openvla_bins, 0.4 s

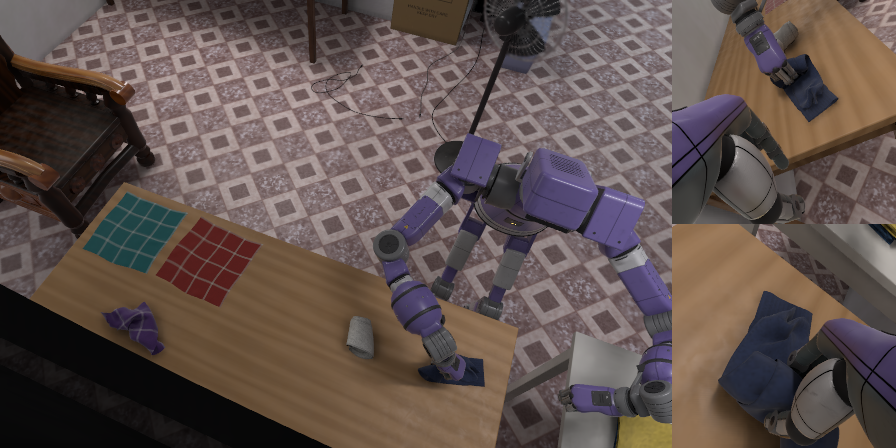R 306 419 1324, -28 40 87, 89 46 8, 9, tips 16 31 124, 23 55 125, 7 55 125, -10 43 56. L 616 461 1170, -1 51 86, 98 16 -8, 17, tips 15 -24 124, 15 -69 125, 7 -44 74, -10 -40 66. Base. Camera 2184, 1 -52 -86

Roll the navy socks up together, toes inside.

135 127 124 142 83 141 0 128 128 128 128 127 128 128 128 128 128 128 128 128 128 128 128 128 128 46 128 128 128 128 128 128 128 128 128 128 128 128 128 128 128
